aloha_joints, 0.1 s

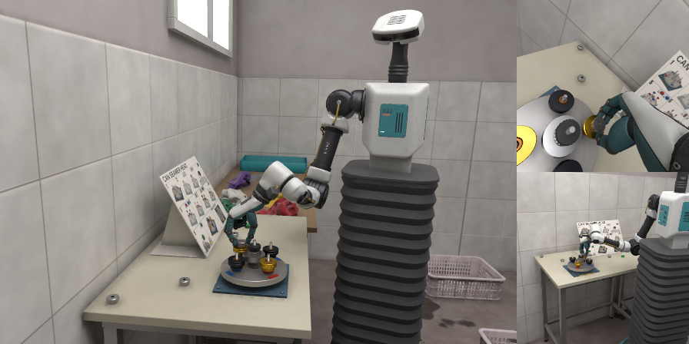R joints 10 12 101 -22 -96 63, 430 -388 945, 0 1 -100, 36 -93 -1, 20, tips 10 29 123, 24 66 125, 6 63 124, -10 41 58, -21 40 52. Torso joints 450. Base. Camera 1445 44 1379, -92 -35 -20, -36 93 2
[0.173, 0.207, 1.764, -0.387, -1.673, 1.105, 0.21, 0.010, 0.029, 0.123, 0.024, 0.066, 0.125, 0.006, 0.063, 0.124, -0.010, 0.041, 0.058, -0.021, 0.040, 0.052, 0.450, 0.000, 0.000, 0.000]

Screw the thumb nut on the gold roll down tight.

[0.308, 0.139, 1.580, -0.538, -1.848, 1.412, 0.07, 0.017, 0.036, 0.122, 0.023, 0.062, 0.124, 0.006, 0.063, 0.123, -0.010, 0.041, 0.058, -0.021, 0.040, 0.052, 0.450, 0.000, 0.000, 0.000]
